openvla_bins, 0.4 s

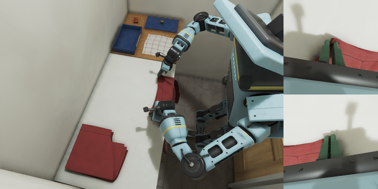R 127 -146 1264, -38 56 73, 20 -72 66, 3. L 61 126 1093, -31 29 91, 20 -91 36, 8. Base. Camera 1059, 0 -52 -85

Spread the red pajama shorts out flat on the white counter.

88 121 134 131 124 131 3 88 120 134 130 122 130 14 128 128 128
